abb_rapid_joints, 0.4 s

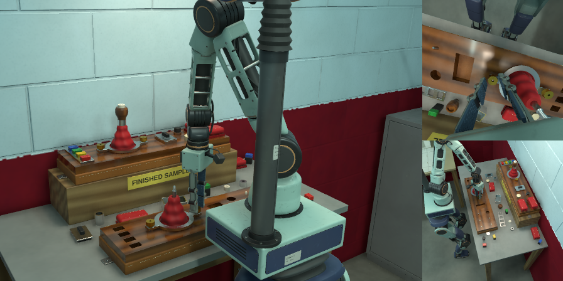R joints -54 22 -50 142 37 28 123, 320 43 104, 0 0 -100, -52 86 0, 34. Torso joints 399. Base. Camera -784 778 751, 77 -55 -32, -57 -82 3
MoveAbsJ [-54.3,22.0,-49.7,142.1,36.6,28.4,122.6], vmax, fine, tool0;
g_MoveTo 34.2;
Set_torso [398.6];
Set_base [0.0,0.0,0.0];

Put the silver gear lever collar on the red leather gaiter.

MoveAbsJ [-50.4,21.2,-54.3,138.1,31.9,33.5,121.0], vmax, fine, tool0;
Set_base [-0.1,-0.1,0.0];
